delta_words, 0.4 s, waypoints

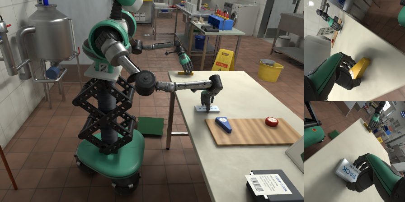R 319 604 1022, 14 99 1, -7 0 100, 55, tips 15 11 124, 21 80 125, 4 80 125, -13 78 121, -28 76 110. L 285 605 1543, 40 91 3, -7 0 100, 38, tips 16 -19 124, 21 -71 125, 4 -73 125, -12 -74 121, -28 -69 110. Base. Camera 1402, 2 49 87, 100 -3 0

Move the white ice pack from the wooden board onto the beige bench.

R down 1 tipaway 0 open 11t500494500i500507500m500507500r500509500l500509500 L down 2 away 1 tipaway 0 open 11t500506500i500491500m500493500r500492500l500491500 B500500500
